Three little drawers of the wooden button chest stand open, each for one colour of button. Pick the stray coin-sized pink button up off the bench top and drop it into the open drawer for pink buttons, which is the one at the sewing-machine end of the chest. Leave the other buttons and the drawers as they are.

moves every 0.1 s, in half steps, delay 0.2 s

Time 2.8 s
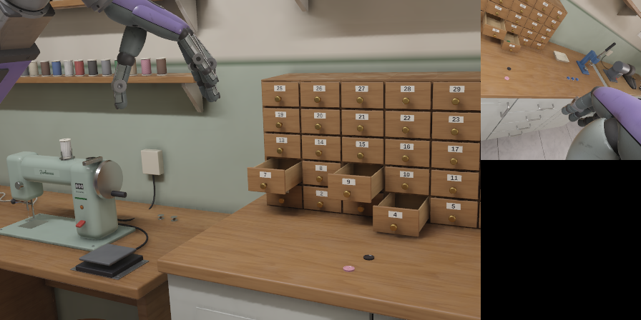C513 R475521439500600500596500528093t515490622i521603619m504605623r487605619l472601598e432486437

hold
Rm500499500
Ri498500500m500485501r500493502l500498501
Ri496500500m500461494r500464501l501481507
Ri495500500m501442477r501442485l504457503
Rm502448465r503438464l509439482
Rm502469470r504460461l509450468
Ri499500500m501488483r503482471l507473470
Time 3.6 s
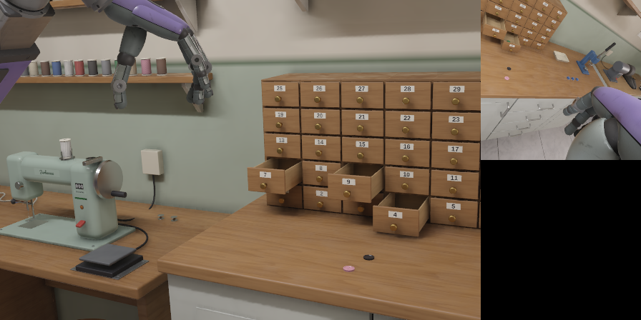C513 R475521438500600500596500528081t515490622i518603619m504568618r487572621l473583605e432486437

Rm501496493l503492483
Rr500498494
R504504502t500504500i500497501l501499497
R512510506t500508500i500494502r500500498
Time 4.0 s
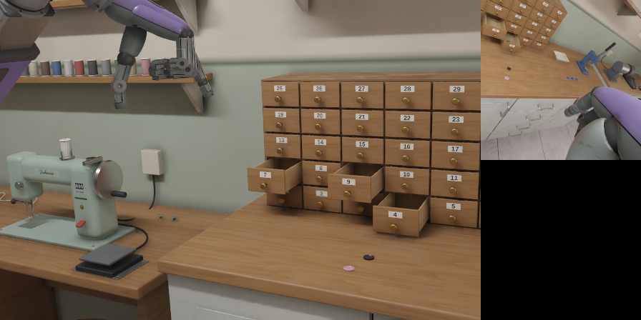C513 R475521439500600500596500528065t515490622i516603619m506537588r491532581l481533574e432486437

R524518515t500510500i499491503
R534528522t500511500i499490503
R546542533t500510496i499489497
R554552544t500512489i500489491
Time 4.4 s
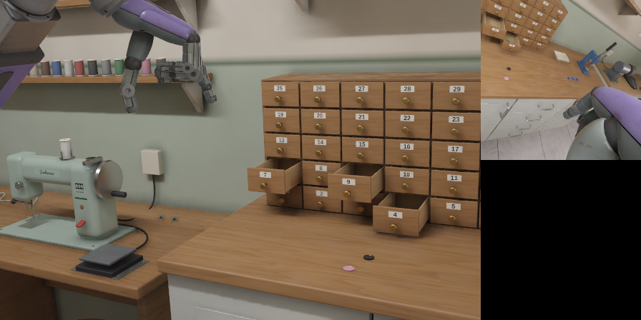C513 R478523440500600500596500528055t515497622i516598620m506536587r491531578l481532571e435488438

R559556551t500510487i501489485
R560560555t501509488i502490486
R557560555t501508492i502490491
R557562557t501509495i501491497
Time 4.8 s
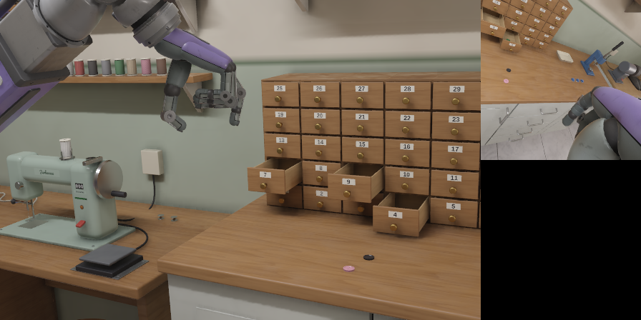C513 R489534449499600500596501528033t515512613i515583614m506536587r491531578l481532571e444497446

R555562559t500505497i500498499
R555562559t500504498i500497500
R553562560t500502500i500497499
R552562558t501508498i502489496m500499497r500499497l501500497
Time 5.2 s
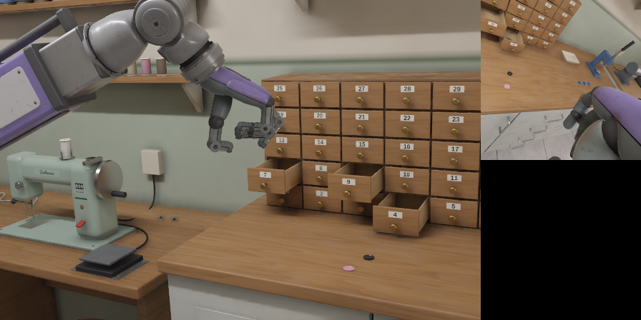C513 R502548461499600500596501528018t516521605i517573605m506536587r491531578l481532571e454508456

R552562558t501502500i500499500m500501500r500500499l501500500
R553564560t501506498i501495499m500500499r500500498l501500499
R552564561t500498500i499504502m500501502r500501501l501500502
R551564559r500500501
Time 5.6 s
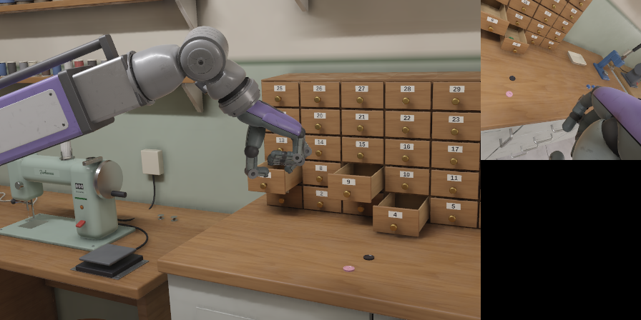C513 R514562474499600500596501528010t517526604i518566603m507536585r491531577l482532569e464519466

R549564558
R547564558
R547566558
R547568558
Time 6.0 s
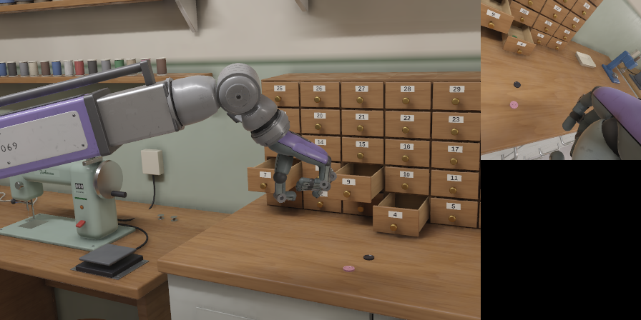C513 R525576487499600500596501528013t517525604i517570605m507536587r491531578l482532571e475530477

R544566554
R541566554
R535558546
R530552540
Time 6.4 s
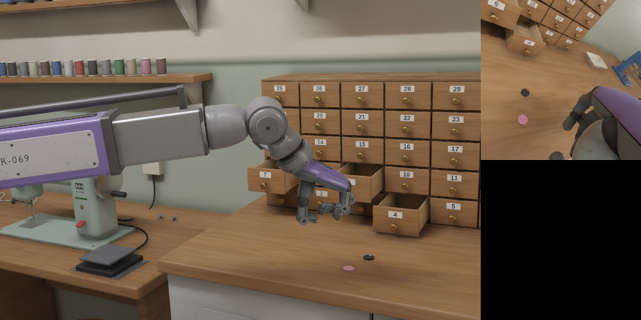C513 R535591500499600500596501528014t517525604i517570605m507537587r491531579l482532571e485543487

R523542530
R518534524
R512526516
R507518512
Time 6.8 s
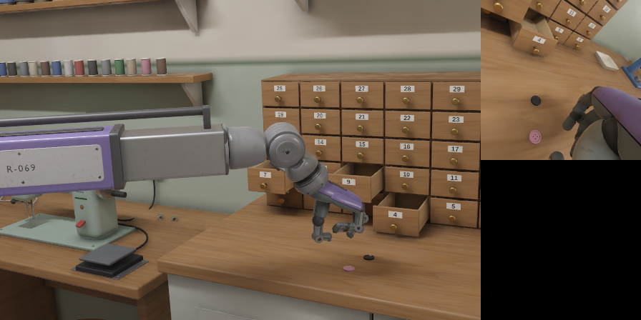C513 R542603509500600500596501528014t517525604i517570605m507537587r491531579l482532571e492553495

R503510508
hold
hold
hold
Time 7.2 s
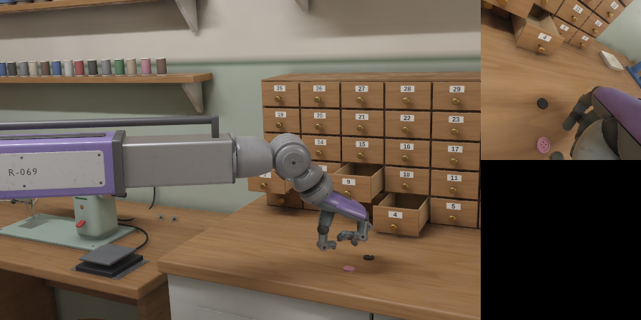C513 R544608512500600500596500528014t517525604i517570605m507537587r491531579l482532571e494557498

hold
R499496498
R498494497
hold
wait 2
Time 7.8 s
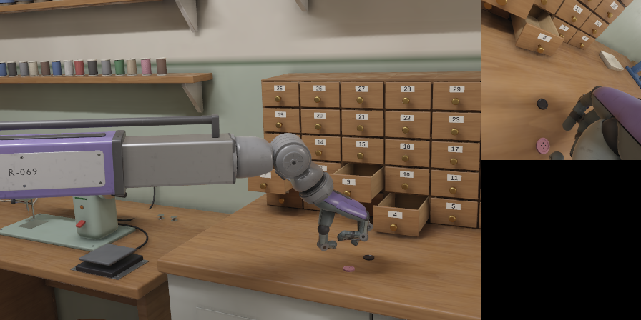C513 R544608512500600500596500528014t517525604i517570605m507537587r491531579l482532571e494556498

R500506500
R502516503
R504524505
R504532505
R502532503
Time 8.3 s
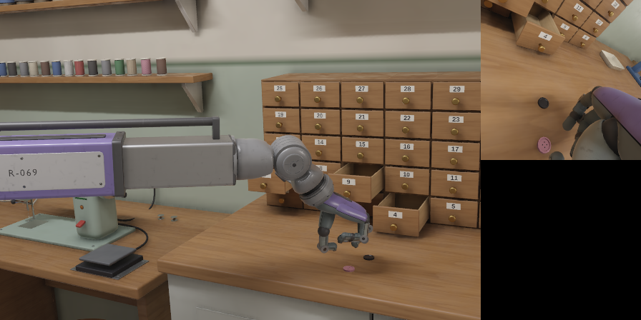C513 R545609512500600500596500528014t517525604i517570605m507537587r491531579l482532571e494558498

R501526502
hold
R499504498
R499504498
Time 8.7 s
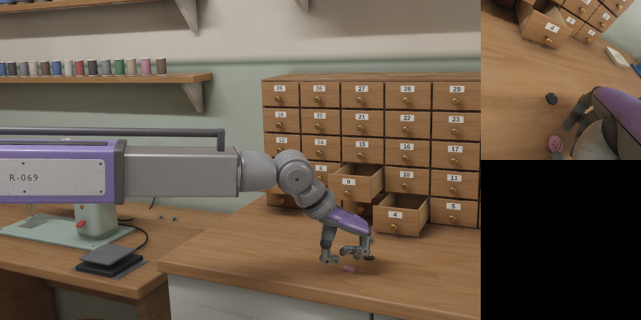C513 R546616514500600500596500528014t517525604i517570605m507537587r491531579l482532571e495564499

hold
R499500498
R499500498
hold
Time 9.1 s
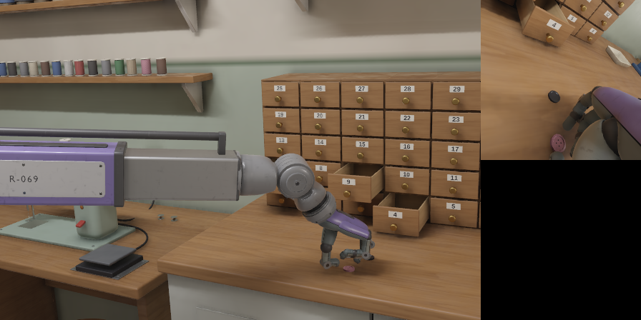C513 R546618514500600500596500528014t517525604i517570605m507537587r491531579l482532571e495565499

R499500498
R499500498
R499500498
hold
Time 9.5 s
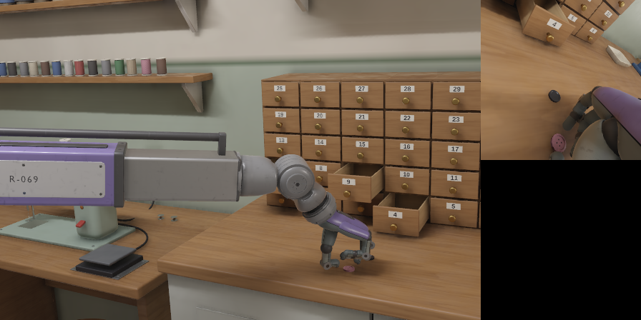C513 R546618514500600500596500528014t517525604i517570605m507537587r491531579l482532571e495565499

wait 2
R499500498
hold
R497500500
R497500500
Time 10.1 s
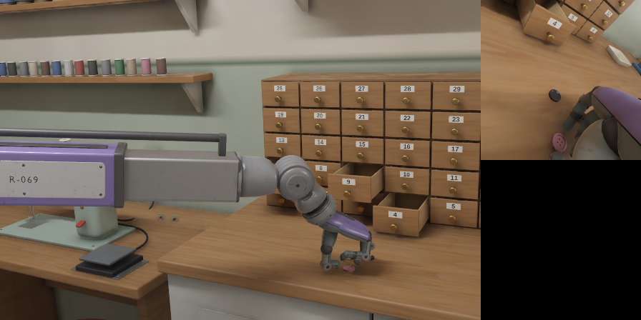C513 R546618513500600500596500528014t517525604i517570605m507537587r491531579l482532571e495565499

hold
R499500498
hold
hold
